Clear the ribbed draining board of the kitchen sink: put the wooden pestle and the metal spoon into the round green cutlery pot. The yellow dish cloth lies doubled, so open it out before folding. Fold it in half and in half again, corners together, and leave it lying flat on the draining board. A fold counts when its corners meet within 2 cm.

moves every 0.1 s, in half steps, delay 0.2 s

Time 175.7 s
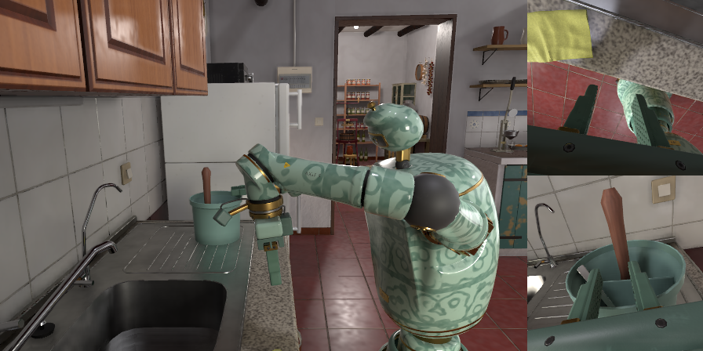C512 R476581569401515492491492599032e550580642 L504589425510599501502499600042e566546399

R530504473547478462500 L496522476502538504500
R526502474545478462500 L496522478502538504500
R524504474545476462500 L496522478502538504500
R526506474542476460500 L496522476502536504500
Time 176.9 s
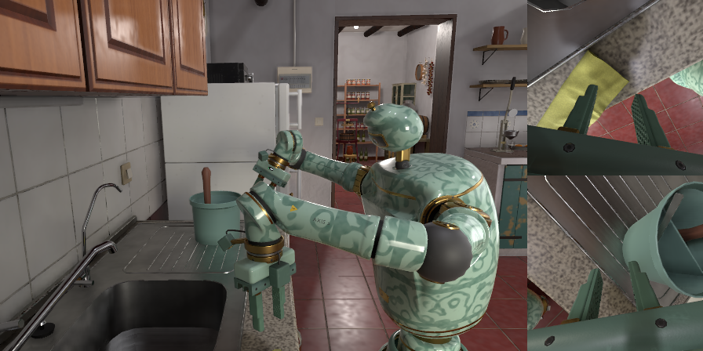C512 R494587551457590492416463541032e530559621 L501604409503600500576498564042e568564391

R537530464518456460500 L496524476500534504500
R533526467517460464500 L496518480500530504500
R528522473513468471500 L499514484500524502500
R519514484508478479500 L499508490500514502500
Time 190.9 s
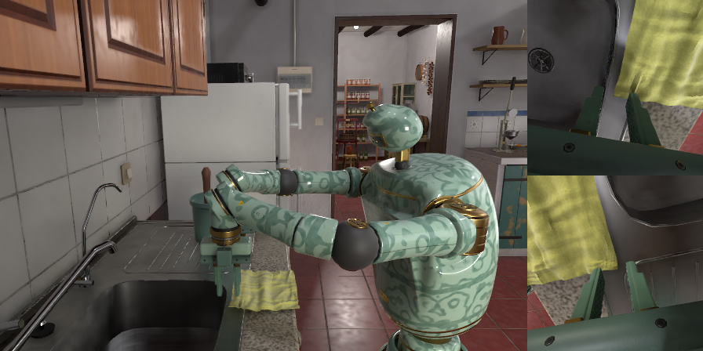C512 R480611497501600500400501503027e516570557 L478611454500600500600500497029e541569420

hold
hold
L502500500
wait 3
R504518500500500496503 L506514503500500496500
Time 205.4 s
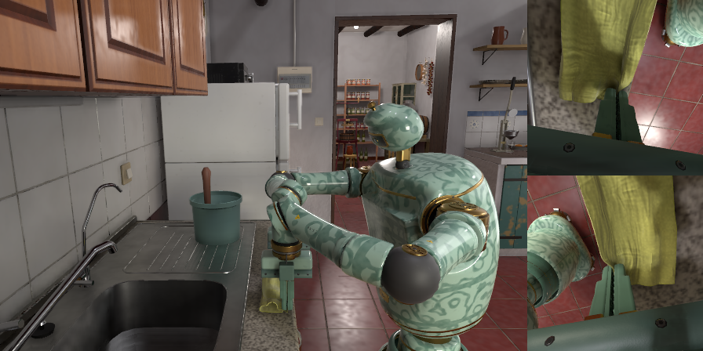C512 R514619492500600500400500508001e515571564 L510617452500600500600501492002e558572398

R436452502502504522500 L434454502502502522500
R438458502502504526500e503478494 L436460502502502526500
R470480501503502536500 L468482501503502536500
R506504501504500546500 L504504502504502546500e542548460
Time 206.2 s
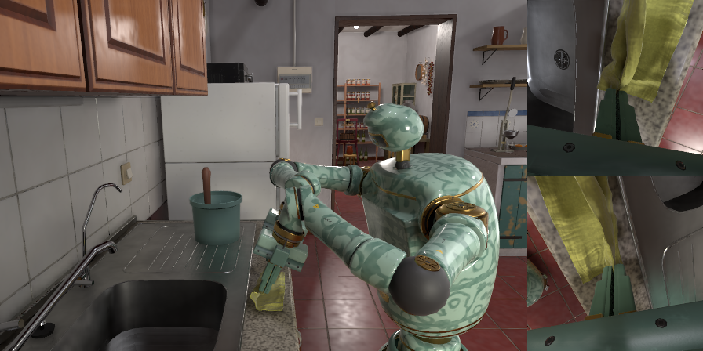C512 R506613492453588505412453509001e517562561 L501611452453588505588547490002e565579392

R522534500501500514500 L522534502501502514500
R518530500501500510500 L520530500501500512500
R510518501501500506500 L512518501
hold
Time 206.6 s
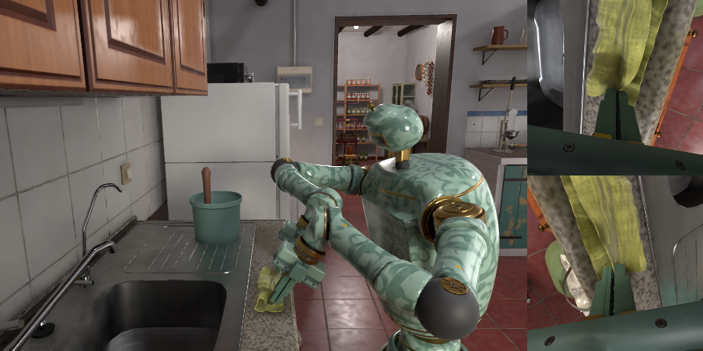C512 R509619492445584506417445509001e517562557 L505617452445583506583555490002e572586388

R502500500
L500500500
hold
hold
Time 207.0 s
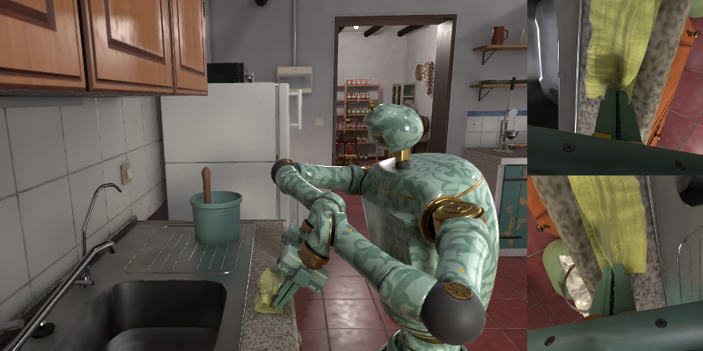C512 R510620492445583506417444509001e517562556 L506618452444583506582556490002e573586388

R500498502500500500520 L500498500500500500520
hold
L502500502
R500500500
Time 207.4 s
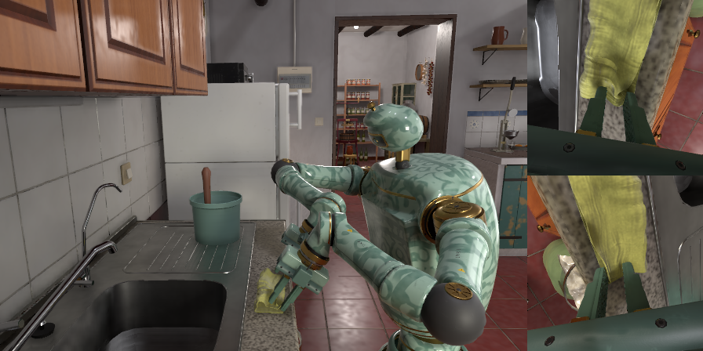C512 R510620492445583506417445509021e517562556 L505618452445583506582556490022e573586388

R500498500
R498496500 L498496500
R498494500
R498496500 L498496500
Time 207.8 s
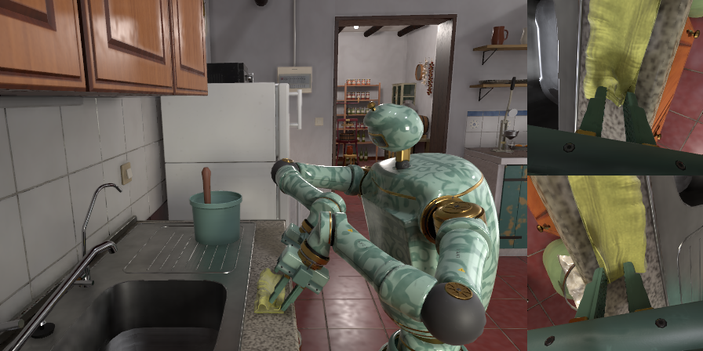C512 R510620492445583506417445509021e517562556 L505617452445583506582556490022e573586388

hold
hold
hold
R506504501499500494478 L506502499499500494478
R510506501499500486500e495518509 L510506499499500486500
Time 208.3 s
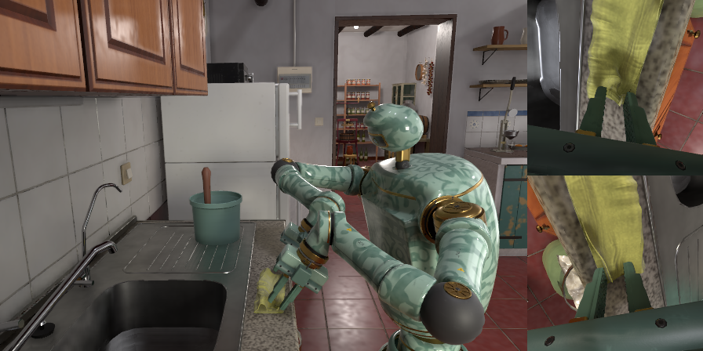C512 R509619492445583506417445509021e517562557 L505617452445583506582556490022e573586388

R508504499
R504502500500500496500 L502504502
L502504500500500498500
hold
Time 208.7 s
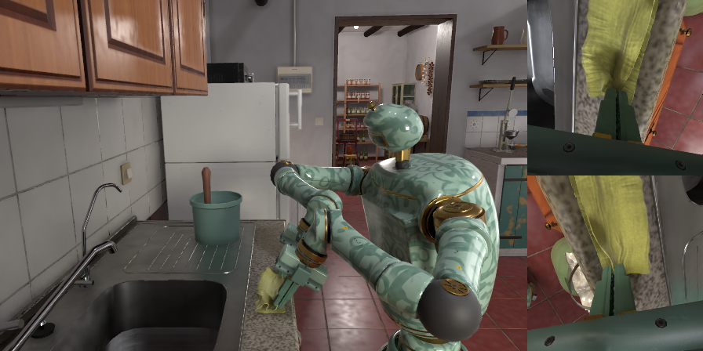C512 R511620492450587506414450509002e517564557 L506618452449586505586551490002e571585389

L502502502
hold
R500496500 L500498500
R492476501499500494500 L492480501499500494500
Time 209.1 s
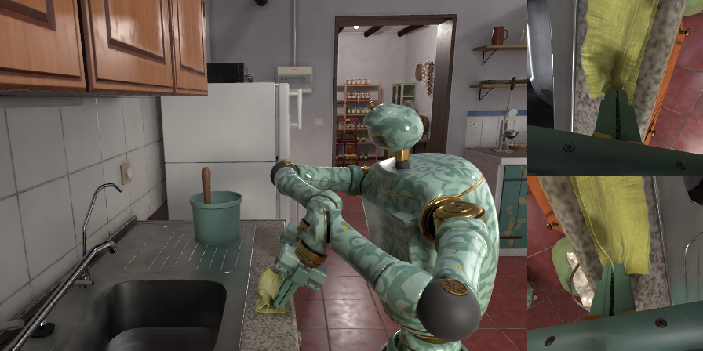C512 R511620492450587506414450509002e517564557 L506618452450586505586550490002e571585389

R480452502499500490500 L482458502499500490500
R466432503499500486500 L468434505499498486500
R456422504499498484500 L458420506499498484500
R448418505499496484500e502476518 L450416507499496484500
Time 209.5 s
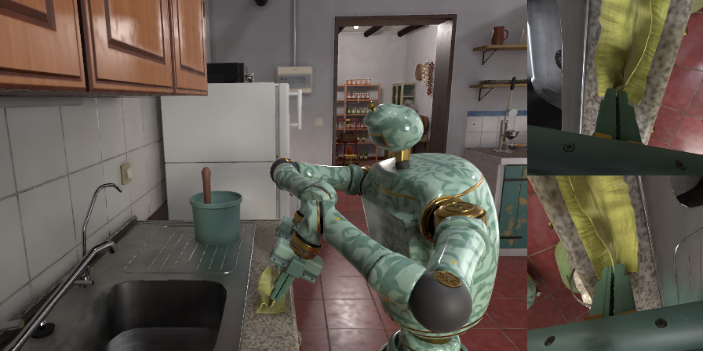C512 R507611492456590505411455510002e517560560 L502610452455589505589545490002e566579392

R442418507499496486500e501484512 L446416505499496484500
R434422506499496488500e504482500 L438420506499496488500
R426430507499496490500e505484493 L430428506499494490500
R418440508499494494500e505492486 L418440508499494494500
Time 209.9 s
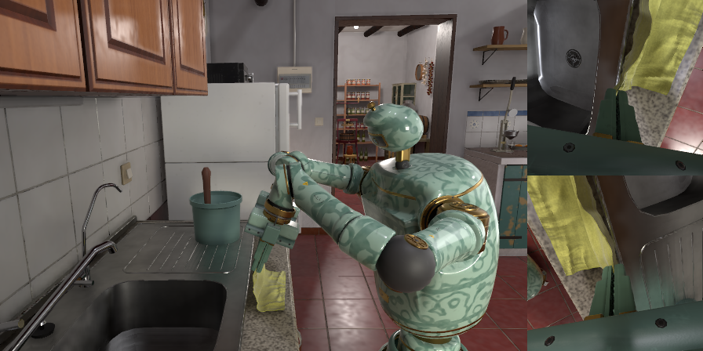C512 R494595494466594503406466508002e517556563 L491592454466594503594534492002e555567402

R412454508500494498500e504502476 L416454508498494498500
R420472507500496500500 L432476508498494500500
R446490507500496502500 L461496508
R500514504500496502500 L511520505500498500500
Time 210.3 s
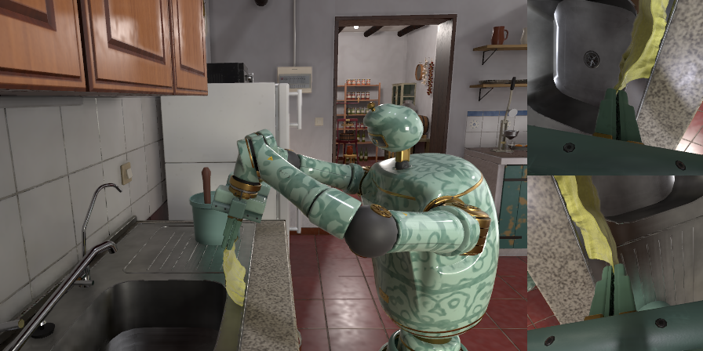C512 R477585496470595501405470504002e518555558 L475583456470595501595530496002e545560416

R548536502500498498500 L552536501500498498500
R575544503501500494500 L574542499499498494500
R581544503501500488500 L580542499501500490500
R582542500501500486500 L580542499501500486500
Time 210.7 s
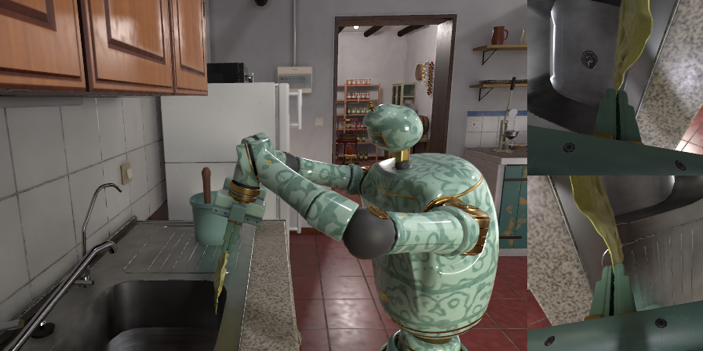C512 R483590496471596501404471502002e517558563 L482589456471596500596529497002e548562411

R582542498501502484500 L580540499501500484500
R580538499500502482500 L578536499501500484500
R576532501500500480500e496514504 L576532499500500482500
R572528501500500480500 L572528499500500478500
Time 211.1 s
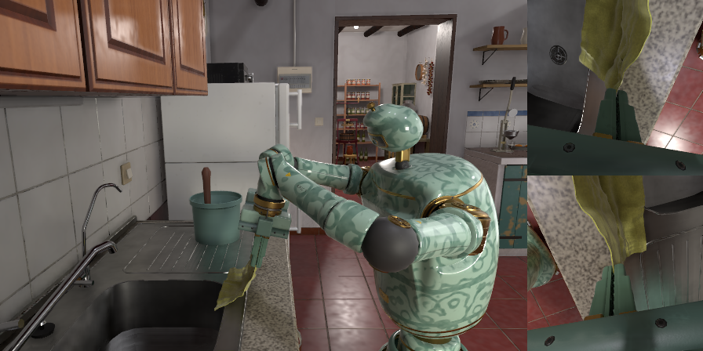C512 R501600496482598501402482503002e516558566 L500598456482598500598518497002e554564403

R568526500500500478500 L568526500500500478500
R564524500500500478500 L562522498500498480500
R556520501500500482500 L554518499500498482500
R532510501501500488500 L534510501499500488500
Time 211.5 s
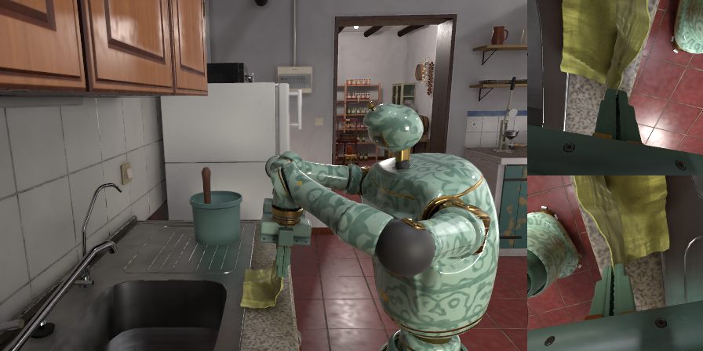C512 R513604496495600500400495503002e516561567 L512602455494600500600506497002e558563399

R512502501
R502500500 L502500500500500498500
hold
R498500500 L498500500500500498500
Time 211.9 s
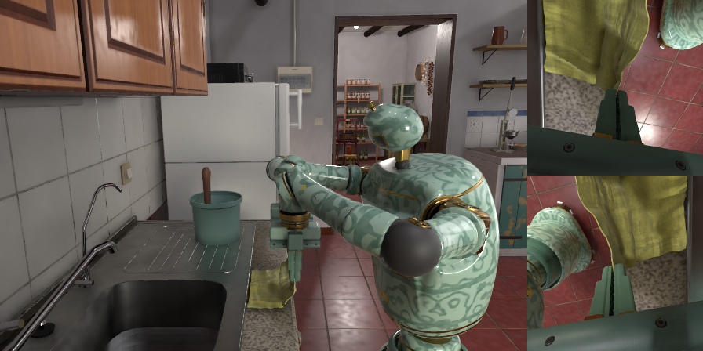C512 R518606496500600500400500503002e516561567 L516604455499600500600501497002e559563398

R482500500499500492500 L482500500499500492500
R462502502499500484500 L464502501501500484500
R450506501500500480500 L450506503500500480500
R446510501500500478500 L446512501500500478500
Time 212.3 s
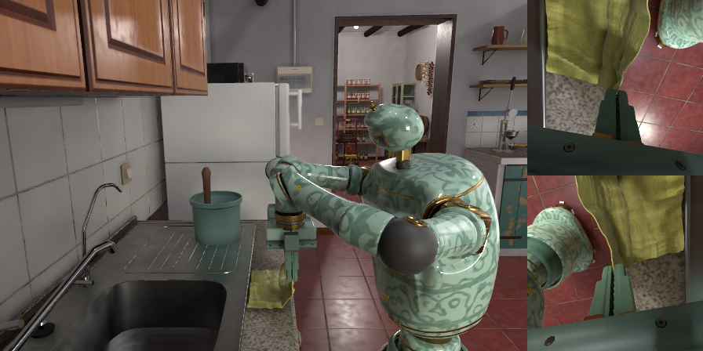C512 R514606496506600500400506503002e515563567 L512604455505600500600495497002e556562401

R448516501500500478500 L448516501500500478500
R452520500500500480500 L452520500498500478500
R458524500500500482500 L458524500498500482500
R462526502499500484500 L462526500499500484500
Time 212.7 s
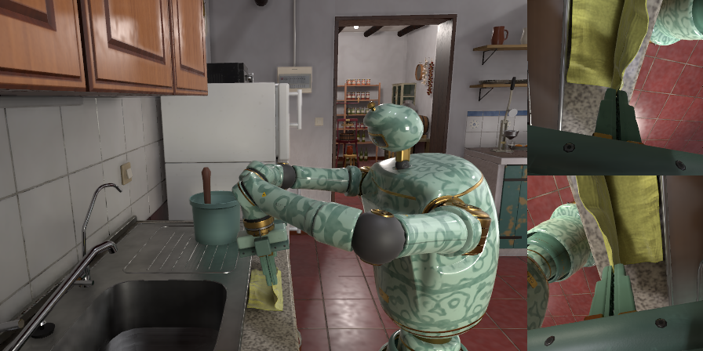C512 R502609496522597500403522503002e515567563 L501607456522598499597478497002e546562413

R470528501499500488500 L470530501499500488500
R476530500499500492500 L476530502499500492500
R482530500499500494500 L482530500499500494500
R486526499499500494500 L484526499499500494500
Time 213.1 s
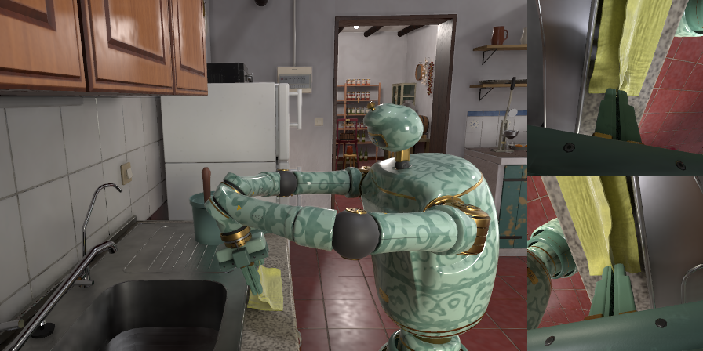C512 R495617496532595499405532503002e516572557 L494614456532595499595468497002e540566422

R492516501 L490518501
hold
hold
R500498500
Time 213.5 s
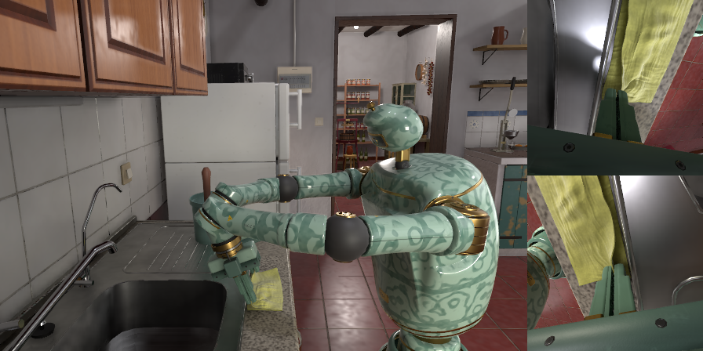C512 R493620496534594499406534502002e517574555 L492617456534594499594465497002e538568426

hold
hold
R502498500500500500518 L502500500500500502519
hold
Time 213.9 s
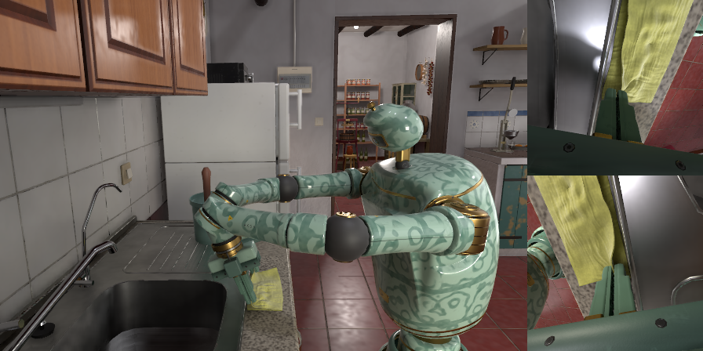C512 R493620496534594499406534502002e517574555 L492617456534594499594466497002e538568426

L502502500
hold
hold
hold
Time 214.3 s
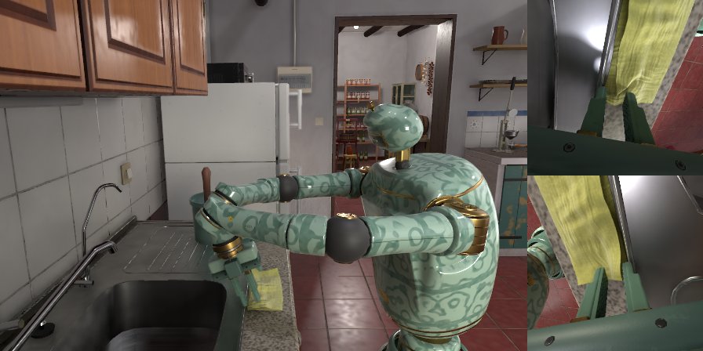C512 R493620496534594499406534502020e517574555 L492618456534594499594466497021e538568425

R502496500 L500496500
R498482500500500504500 L498490500
R494466501501504508500 L498480502500500502500
R496452502503516514500 L496468502501500506500
R500450502504530518500 L496456498499500512500
R504466504505544516500 L505450491499500516500
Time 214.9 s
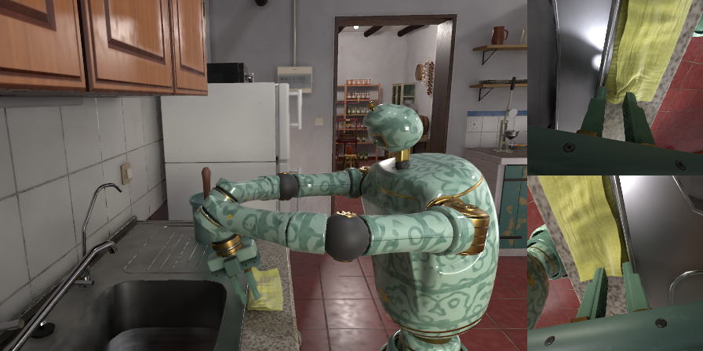C512 R492615496531595499405531505020e516570556 L491615456533594499594467497021e539566425

R510486503505554510500e493486533 L518452482500500518500
R512498501507558507500e497492532 L531460471501500516500
R512500503505558506500 L541466464501500512500
R512498503505558506500 L547470462501500510500e545496440
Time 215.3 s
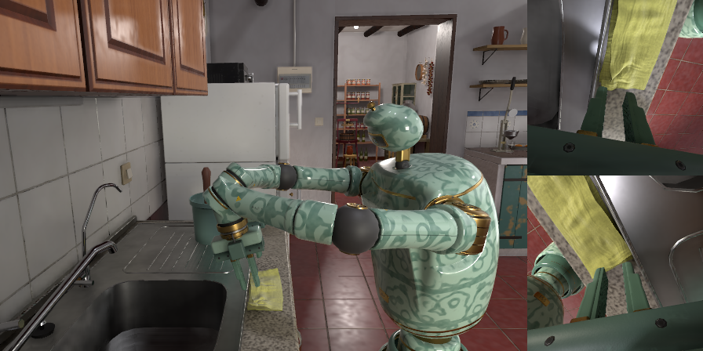C512 R493609497520598495410520538020e515565563 L493605454521598499598479497021e545561416

R513500505504558504500 L547470464501500510500e547496443
R513500505505558506500 L547472462501500510500
R513500505505558506500 L547472462499500510500
R513500505507558505500 L549472463499500510500
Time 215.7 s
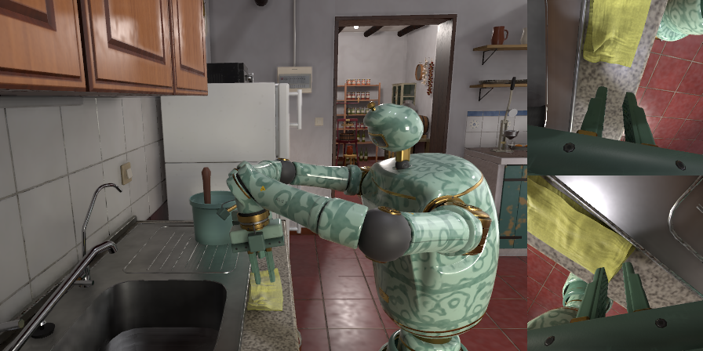C512 R495610497513599492433515573020e515561569 L502599445513599500599487497021e555559403

R513500505506558503500 L547472464501500510500
R511500505505558506500 L543472464501500508500
R511500505505556506500 L539474468501500508500
R511500505504548504500 L532480475501500506500
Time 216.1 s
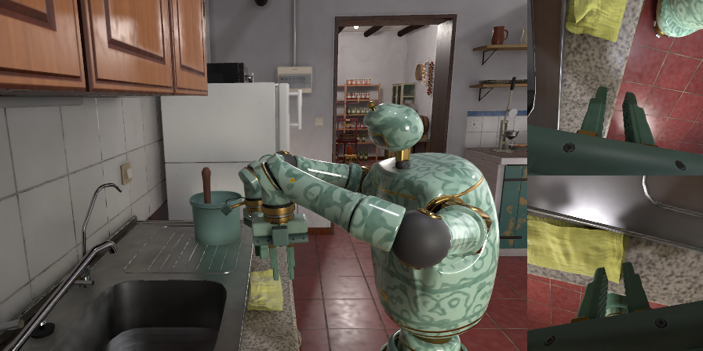C512 R498610498505600493470509595020e517555571 L512593437504600500600496497021e566558394

R510500503504538504500 L524486482500500504500
R504500504502522502500
R502500502500508500500
L500500500
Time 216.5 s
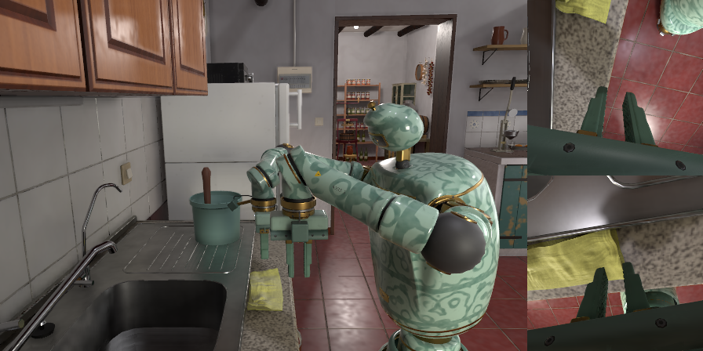C512 R500610499500600495501505600020e518551571 L518590432500600500600500497021e572557390

hold
R502500500500500500511
R500518500
R498538498500498500500
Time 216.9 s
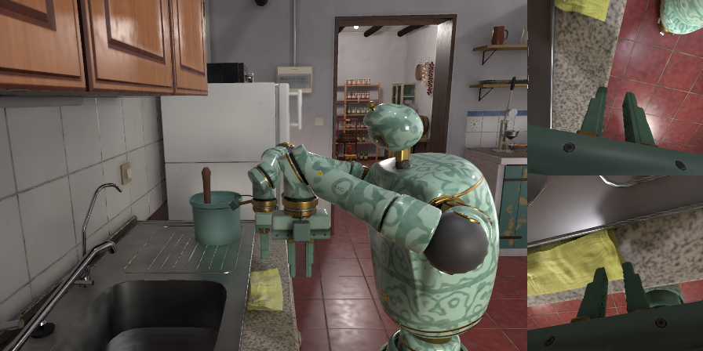C512 R500610499500600495503505600020e518551571 L517590432500600500600500497021e572557390

R498548496502496500500
R498546496
R500536498
R502524500 L502498502
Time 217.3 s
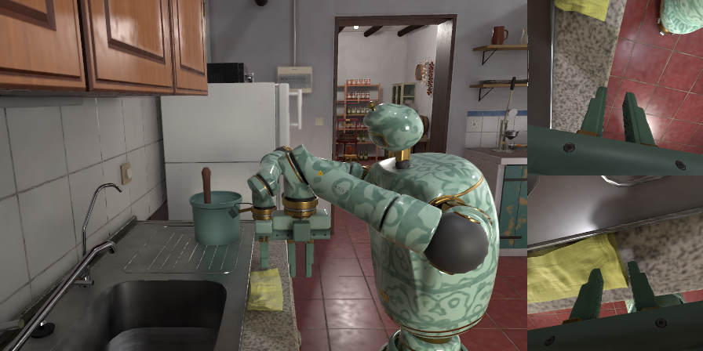C512 R499618498501600496502504600031e516556570 L517590432500600500600500497021e572557390

R502512502
hold
hold
R500502500
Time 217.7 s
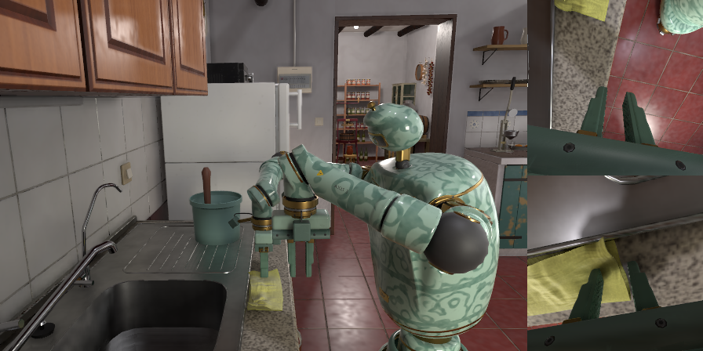C512 R499622498500600496502504600031e516558570 L518589432500600500600500497021e572557390

R500502500500500500469
hold
hold
hold
hold
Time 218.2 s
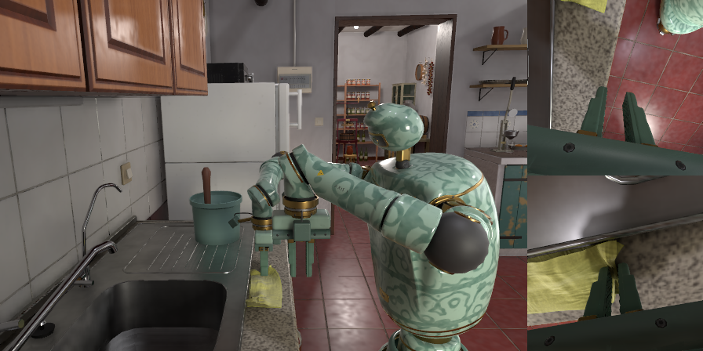C512 R499622498500600495502505600003e516558570 L518589432500600500600500497021e572557390

hold
R501482514
R498460526502498502500
R485446536502488502500
R471448537502478500500
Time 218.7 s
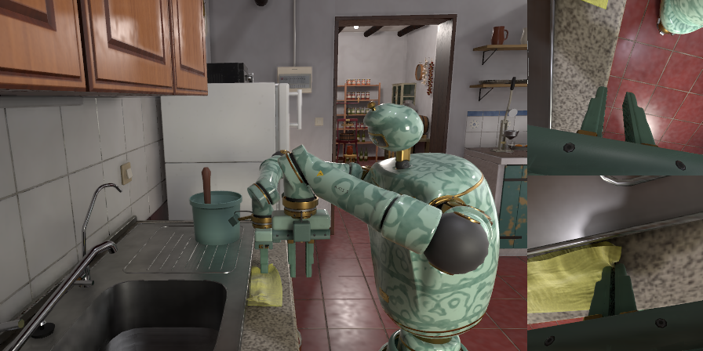C512 R499619501500600496501504600003e516555573 L517590432500600500600500497021e572557390

R455464534502470500500
R448478527504466502500
R446484523504464504500
R448484523504462504500
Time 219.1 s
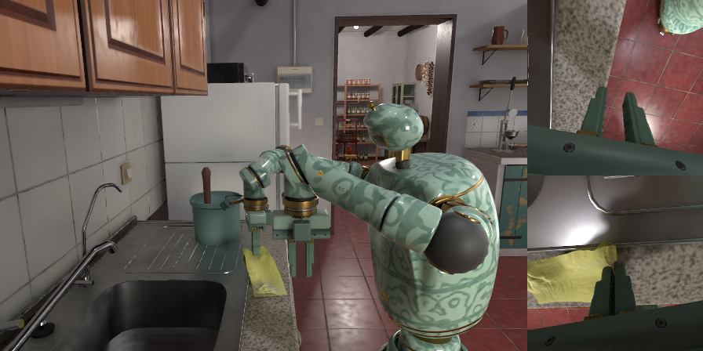C512 R490611508500600497481503598003e517554576 L518590432500600500600500497021e572557390

R446486525504464504500
R446486523504464502500
R446486523504464502500
R444484523504464504500
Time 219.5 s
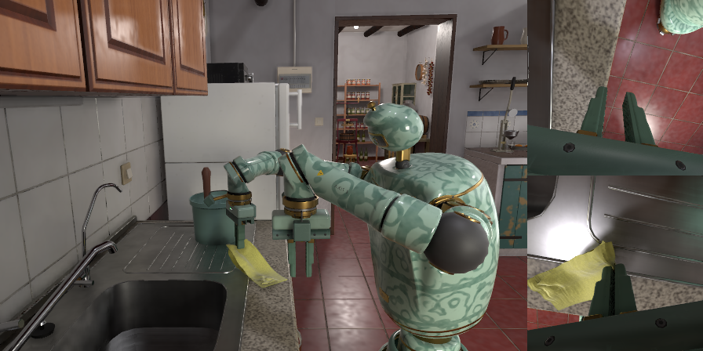C512 R479608513499600500456500590003e516557575 L518589432500600500600500497021e572557390

R438482530505464506500
R433480538507464505500
R432480548507474505500
R433478556507484505500
